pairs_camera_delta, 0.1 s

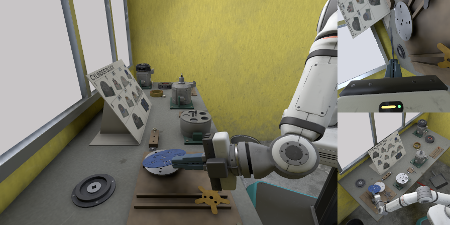R 22 116 409, -90 16 41, 21 97 10, 0. Base. Camera 369, -1 -92 -40

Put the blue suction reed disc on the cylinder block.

position x=+21 y=-37 z=+52 rotation rx=+4.5 ry=+7.0 rz=+5.1 grip=-1 | base forward=+0 left=+0 turn_left=+0.0
